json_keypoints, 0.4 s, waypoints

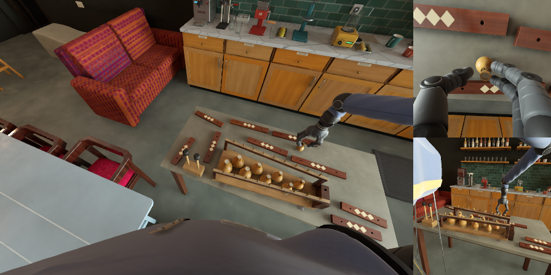R 712 -615 75, 1 0 -100, 32 95 0, 33, tips 0 -29 177, 15 26 178, -15 27 178. Base. Camera 129 -6 933, 57 4 -82, 5 -100 -1
{"arm": {"points": [711.4, -614.5, 194.5, 703.8, -640.0, 74.5, 720.8, -589.9, 74.5], "thumb": [0.0, -28.6, 176.9], "index": [15.2, 26.4, 178.3], "middle": [-15.2, 27.1, 178.1]}, "base": [0.0, 0.0, 0.000]}

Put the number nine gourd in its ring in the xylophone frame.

{"arm": {"points": [711.7, -614.1, 193.2, 707.0, -631.0, 73.2, 718.2, -598.1, 73.2], "thumb": [0.0, -18.2, 176.9], "index": [15.2, 16.3, 178.4], "middle": [-15.2, 18.7, 178.1]}}
